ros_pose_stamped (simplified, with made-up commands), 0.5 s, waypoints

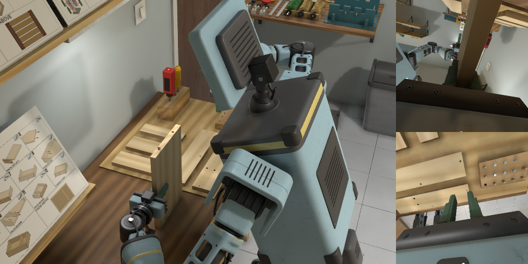R 371 -430 167, 0 1 -100, 0 -100 -1, 24. L 387 73 154, -1 -100 1, 100 -1 0, 18. Base. Camera -205 1207 1281, 31 -75 -58, -92 -38 0
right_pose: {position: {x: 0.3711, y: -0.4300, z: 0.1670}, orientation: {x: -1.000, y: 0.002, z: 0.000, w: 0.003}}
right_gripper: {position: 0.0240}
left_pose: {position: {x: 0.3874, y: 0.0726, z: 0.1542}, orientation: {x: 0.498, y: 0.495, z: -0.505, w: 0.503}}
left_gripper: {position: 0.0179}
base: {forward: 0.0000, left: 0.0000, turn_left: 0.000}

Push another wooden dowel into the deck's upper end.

right_pose: {position: {x: 0.3696, y: -0.5072, z: 0.0897}, orientation: {x: -1.000, y: 0.002, z: -0.003, w: -0.002}}
left_pose: {position: {x: 0.3873, y: 0.0725, z: 0.1535}, orientation: {x: 0.499, y: 0.496, z: -0.504, w: 0.501}}
left_gripper: {position: 0.0000}
base: {forward: 0.0001, left: 0.0000, turn_left: 0.000}
